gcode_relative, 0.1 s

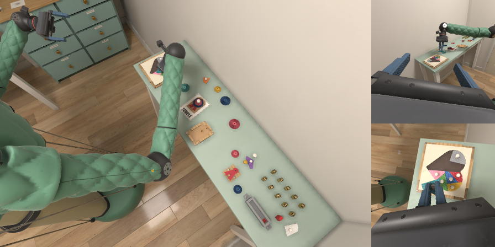R 750 -73 108, 0 53 -85, 100 1 1, 12. L 571 371 267, 49 -87 -7, -83 -43 -37, 110. Base. Camera 288 -581 936, 30 23 -92, 59 -81 -1

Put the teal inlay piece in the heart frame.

T1 G91 G1 X3.4 Y18.6 Z-6.0 A0.0 B0.1 C3.7 S6.6
T2 G91 G1 X0.1 Y0.4 Z-0.2
